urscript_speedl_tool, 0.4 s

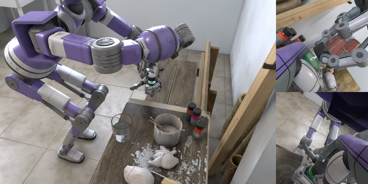R 60 565 807, 0 100 0, -91 0 42, 26, tips 16 27 124, 24 68 125, 6 67 125, -10 43 56. L 28 612 753, -50 0 -86, -86 0 50, 30, tips 15 12 123, 20 -33 74, 5 -32 74, -10 -28 68. Camera 942, 0 63 78, 100 0 0

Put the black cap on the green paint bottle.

speedl(in_tool([0.003, 0.000, 0.000, 0.01, 0.00, 1.43]), a=5) # right
rq_move(227) # right
set_thumb([0.000, 0.000, 0.000]) # right
set_index([0.000, 0.000, 0.000]) # right
set_middle([0.000, 0.000, 0.000]) # right
set_ring([0.000, 0.000, 0.000]) # right
speedl(in_tool([0.000, 0.000, 0.000, 0.00, 0.00, 0.00]), a=5) # left
rq_move(173) # left
set_thumb([0.000, 0.000, 0.000]) # left
set_index([0.000, 0.000, 0.000]) # left
set_middle([0.000, 0.000, 0.000]) # left
set_ring([0.000, 0.000, 0.000]) # left
